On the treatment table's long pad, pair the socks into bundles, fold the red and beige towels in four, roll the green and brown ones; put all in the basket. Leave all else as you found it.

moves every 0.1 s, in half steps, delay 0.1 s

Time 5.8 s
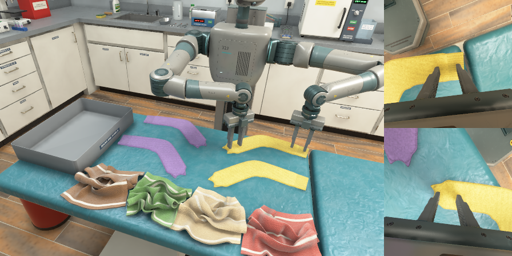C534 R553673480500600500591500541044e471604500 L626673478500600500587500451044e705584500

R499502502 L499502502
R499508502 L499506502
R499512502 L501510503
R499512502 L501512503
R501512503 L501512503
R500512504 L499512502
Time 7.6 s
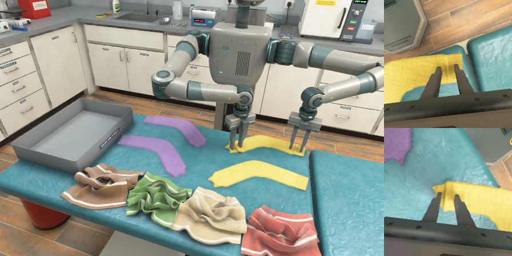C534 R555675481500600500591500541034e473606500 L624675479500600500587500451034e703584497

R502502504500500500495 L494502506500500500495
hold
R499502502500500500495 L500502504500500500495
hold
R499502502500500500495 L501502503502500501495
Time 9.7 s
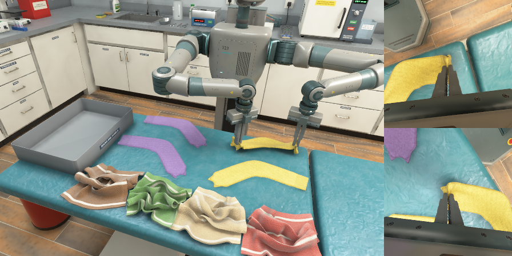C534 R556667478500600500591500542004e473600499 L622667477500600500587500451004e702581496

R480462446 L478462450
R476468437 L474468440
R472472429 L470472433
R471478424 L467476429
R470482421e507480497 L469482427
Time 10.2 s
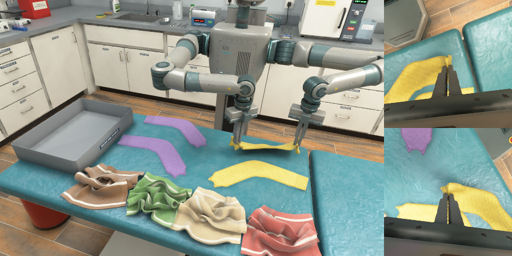C534 R551659466500600501591500542004e473595498 L617659465500600500587500451004e696575489

R472488422 L470488428
R472494425 L470494428e457486460
R472504425 L469502430e451486458
R471512424 L469512430
R470522426 L470520433
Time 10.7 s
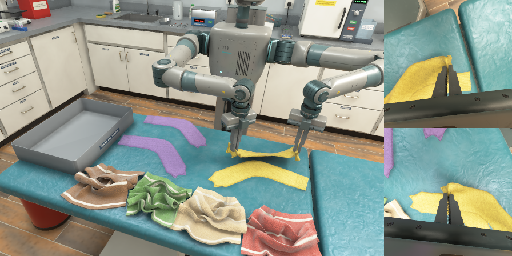C534 R546657452500600501591500542004e475592498 L611657452500600500587500451004e689573483

R473526428 L473528435
R476532434 L475532439
R478538443 L478536445
R479546451 L480546454
R483554460 L483554460
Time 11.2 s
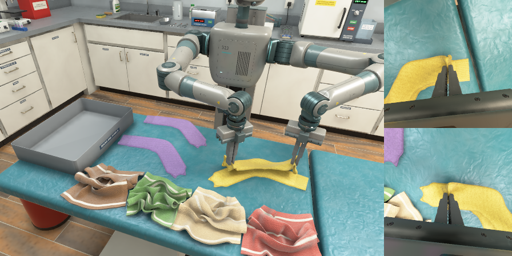C534 R540664437500600501591500542004e480596496 L606664438500600500587500451004e678575475

R488554471 L486554470
R491550480 L491548480
R493532488 L493532488
hold
hold
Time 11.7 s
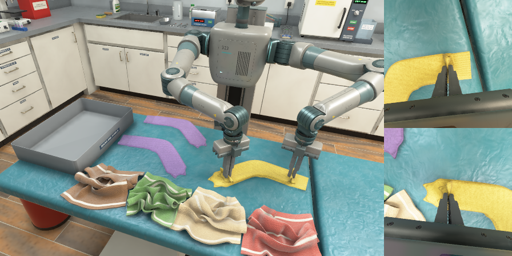C534 R538673431500600500591500542004e483601496 L603673433500600500587500451004e675579472

hold
hold
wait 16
R489496498500500500540 L509496497500500500540e500498500
R480496494500500500540 L519494493500500500540e505498503
R470494490500500500540 L526492489500500500540e508496505
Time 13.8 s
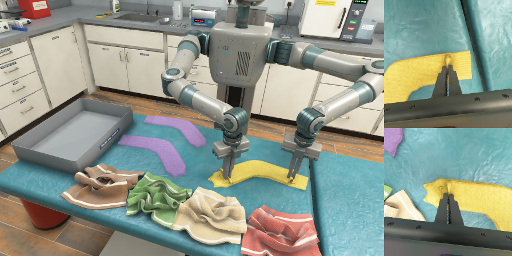C534 R538674431500600500591500542015e483601496 L603674432500600500587500451004e674580472

R470492490498500499513 L528492487500500500522
R478492493 L520492491
hold
R493498500500500500500 L503496499
hold
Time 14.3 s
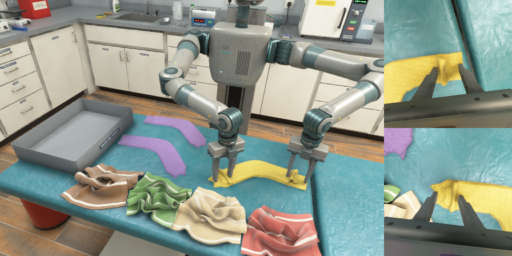C534 R533673429500600500591500542056e481601497 L608673430500600500587500451056e677579473

hold
hold
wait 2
R502502504502500497500 L498502503501500503500
R506508506502500494500 L495508504502500504500
R508512505503500492500 L494512506503500507500
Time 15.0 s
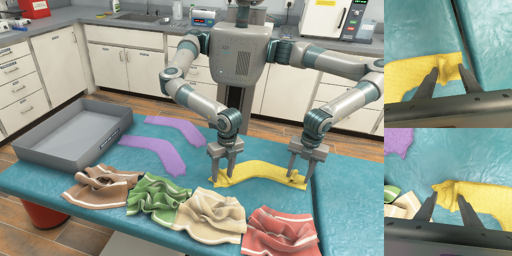C534 R533673429501600500591499542056e481601497 L608673430499600500587501451056e677579473

R508512505503500492500 L492512505505500508500
R504508505 L495508504
hold
R501502503501500498500
R501502503 L498504503
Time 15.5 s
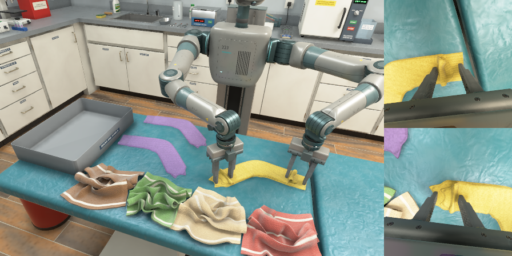C534 R535675429504600502591495542056e481603497 L607675430496600502587505451056e677581474

hold
hold
hold
R507502507500500500460 L490502508502500501460
R515502510500500500460 L482502512502500501460
R517502511500500500460 L482502512502500501460
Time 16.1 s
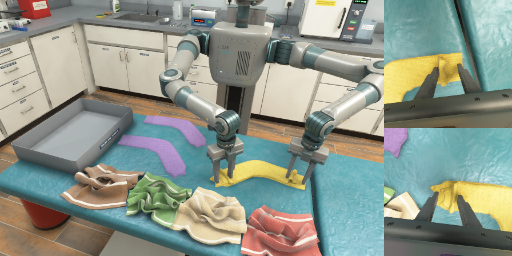C534 R536675430505600502591495542021e482603497 L606675430496600502587505451021e677581473

R509502508500500500490 L489502510500500500490
R501502506500500500494 L494502506500500500494
R500502504500500500494 L497502505500500500494
hold
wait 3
R501490503500502500500 L497500505502500504500
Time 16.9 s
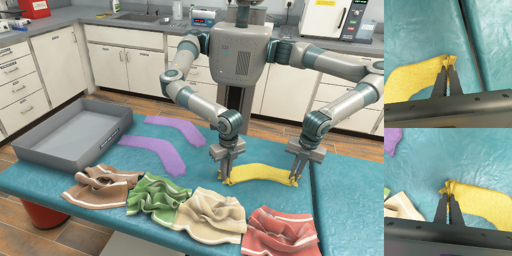C534 R537675431505600502591495542006e482603497 L605675431495600502587505451007e676581473

R502476504 L495498504505500510500
R508460505500506500500e506472494 L494496506510500518500
R513446509499506502500e506466494 L493494507513500525500
R520442510498508503500e512464493 L493492507514500526500
R526444512498508506500 L494492506515500529500
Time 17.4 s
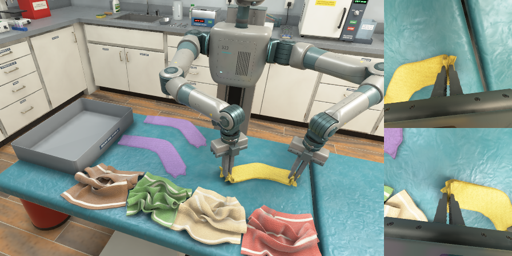C534 R539668431504600502592495539006e482599496 L604675432484598509586518452007e680583475

R532450513494506513500 L492492505513500528500
R540454516491506521500 L495494504514500526500
R547460519490504527500 L495494504514500526500
R550464518489504528500 L496494502513500525500e508518505
R554474520489504531500 L498496503513500525500
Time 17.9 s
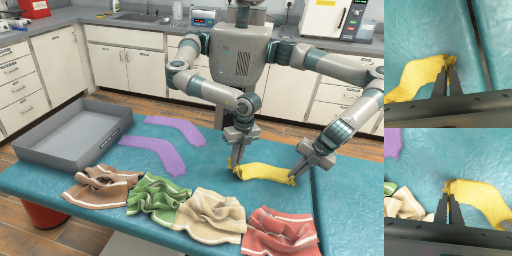C534 R546660433493600498593507535006e488593495 L603674432469593518581536454007e683587477

R552482519488504530500 L496496502512500522500
R551494521489504531500 L499496502510500518500
R547500519488504530490 L497494501508500517500
R547510519489504531500 L499496502507500514500
R546514518488504530500 L499498502507500514500
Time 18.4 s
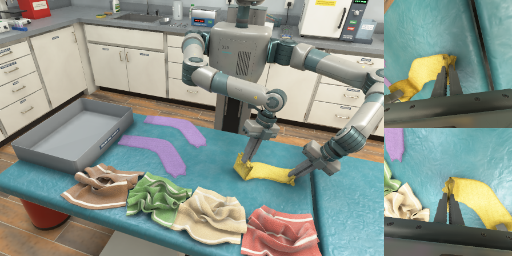C534 R557658437471595490590531531006e508588493 L603673432456586525575551458007e685591479

R544520517488504530500 L499496502507500512500
R536520514490504527500e591548514 L499496502505500510500
Re562554511
R509506508496502509500 L499498502
hold
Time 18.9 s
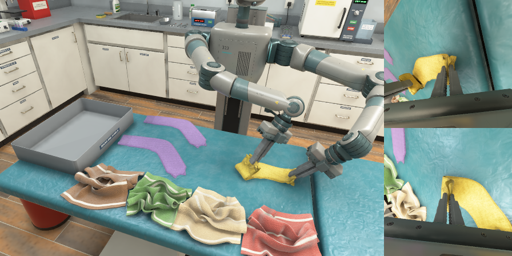C534 R564662439456589486585546527006e522594495 L603673432450582528572557459007e686593479

hold
hold
hold
R499498502
hold
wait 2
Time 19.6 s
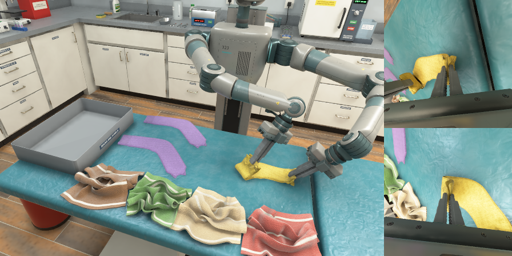C534 R564662439455588486584547527006e523595495 L603673432450582528572557460007e686593479

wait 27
R509508504502500494500
R520518506504500486500
R526530507505502484500
R526534507504502483500
R525538509504502486500
R521536509503502488500
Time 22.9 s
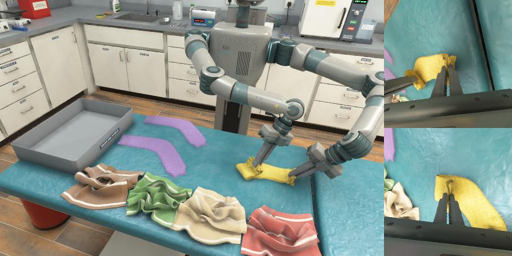C534 R568667440463592489588539527006e523598495 L603673432450582528572557460007e686593479

R515526507
R508516505500502496500
R502504504
hold
hold
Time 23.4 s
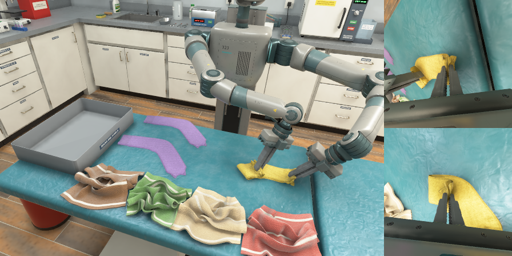C534 R571671440467594490590535527006e523602496 L603673432450582528572557460007e686593479

hold
hold
R499498502500500500524
hold
hold
hold
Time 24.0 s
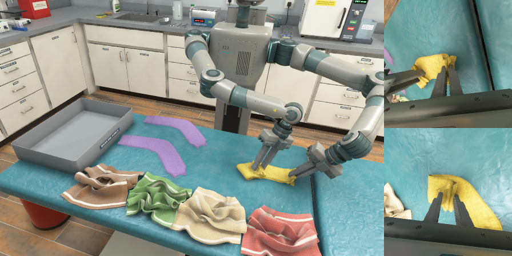C534 R571671440467594490590535527030e523602496 L603673432450582528572557460007e686593479

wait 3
R504480505502502494500
R508460505502504489500
R510438507504508483500
R507428507504512479500
R493428507504522476500e456468491
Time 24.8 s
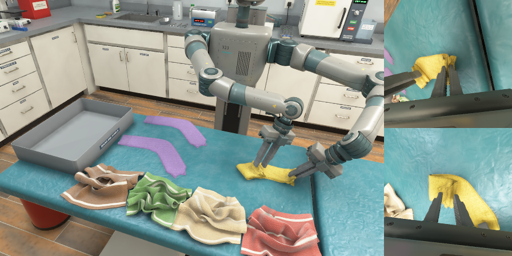C534 R572664441473596493593528524030e520598495 L603673432450582528572557460007e686593479

R477434509503530473500e436466489
R456442509503538473500e414462489
R441448514503540473500
R430456516503540473500
R424464518502542475500
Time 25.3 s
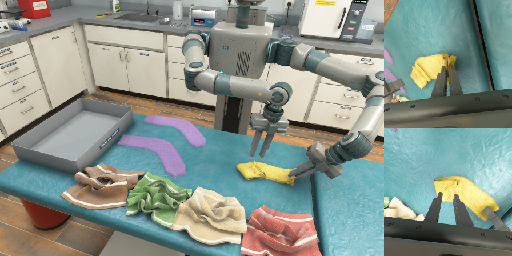C534 R566654442488599498599512504030e507593493 L603673432450582528572557460007e686593479

R421474518501542479500
R424484518501544487500
R424490518501546491500
R424492518502548497500
R421492518501548498500
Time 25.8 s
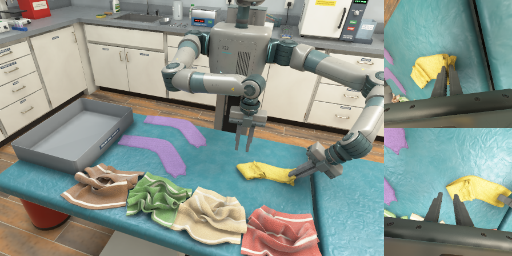C534 R551650445500600499597500474030e485595495 L603673432450582528572557460007e686593479

R420494520500548500500e431504518
R418496521500548500500e428494520
R415496521500548500500e424476522
R411496523502548501500e420476527
R411496523502548501500
